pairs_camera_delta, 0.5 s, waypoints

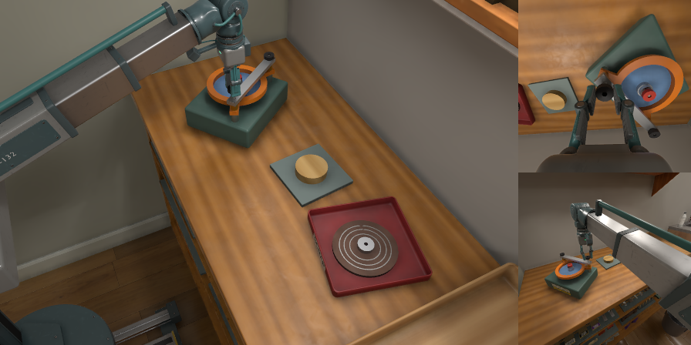R -68 -223 1169, 1 66 75, -37 -69 62, 29. Base. Camera 916, -1 -66 -75

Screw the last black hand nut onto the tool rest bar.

position x=+0 y=+5 z=+4 rotation rx=+0.0 ry=+0.1 rz=+0.1 grip=-29 | base forward=+0 left=+0 turn_left=+0.0
